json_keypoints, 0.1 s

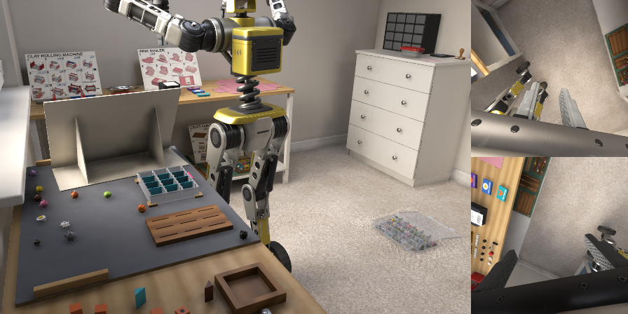R 587 -317 422, 15 0 -99, -88 -45 -13, 110. L 392 178 367, 0 0 -100, 64 -77 0, 33. Base. Camera -1297 932 551, 77 -52 -37, -56 -83 1
{"right": {"points": [568.9, -316.9, 540.3, 644.0, -287.9, 430.2, 529.1, -346.1, 413.1]}, "left": {"points": [391.8, 178.0, 486.9, 409.1, 157.6, 367.0, 375.2, 198.4, 366.9]}, "base": [0.0, 0.0, 0.000]}

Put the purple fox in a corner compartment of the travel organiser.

{"right": {"points": [568.8, -317.1, 540.4, 644.0, -288.1, 430.2, 529.0, -346.3, 413.1]}, "left": {"points": [387.8, 182.8, 483.9, 406.5, 164.2, 363.9, 372.1, 204.8, 364.0]}, "base": [-0.1, 0.0, 0.000]}
